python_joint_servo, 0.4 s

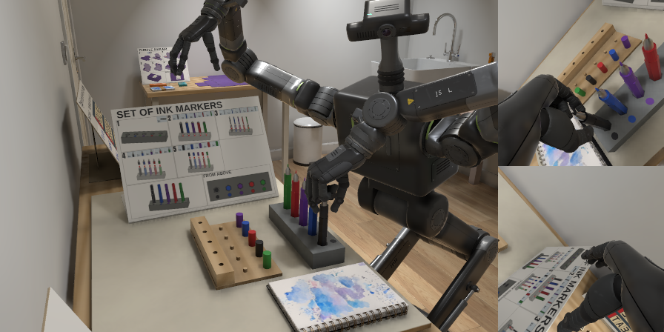R joints 141 62 -74 97 -87 107 -145, 449 -339 372, 0 0 -100, 100 0 0, 96, tips 15 -12 123, 21 106 124, 4 106 125, -13 107 122, -28 104 102. L joints 162 45 -137 132 92 -40 50, 427 130 138, 0 1 -100, -85 53 1, 11, tips 15 -28 124, 15 -66 125, 6 -44 74, -10 -40 66, -22 -39 59. Torso joints 150. Base. Camera 1026 709 536, -54 -77 -35, -81 58 -2
right.servo_j([2.464, 1.085, -1.296, 1.691, -1.519, 1.868, -2.525])
right.gripper.move(0.096)
right.move_thumb(0.015, -0.012, 0.123)
right.move_index(0.021, 0.106, 0.124)
right.move_middle(0.004, 0.106, 0.125)
right.move_ring(-0.013, 0.107, 0.122)
right.move_little(-0.028, 0.104, 0.102)
left.servo_j([2.828, 0.786, -2.390, 2.307, 1.600, -0.696, 0.878])
left.gripper.move(0.011)
left.move_thumb(0.015, -0.028, 0.124)
left.move_index(0.015, -0.066, 0.125)
left.move_middle(0.006, -0.044, 0.074)
left.move_ring(-0.010, -0.040, 0.066)
left.move_little(-0.022, -0.039, 0.059)
torso.move(0.150)
base.move(0.000, 0.000, 0.000)

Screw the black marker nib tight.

right.servo_j([2.465, 1.085, -1.295, 1.691, -1.518, 1.869, -2.526])
left.servo_j([2.650, 0.630, -2.098, 2.330, 1.445, -1.274, 1.821])
left.move_index(0.015, -0.065, 0.125)
left.move_little(-0.021, -0.039, 0.058)
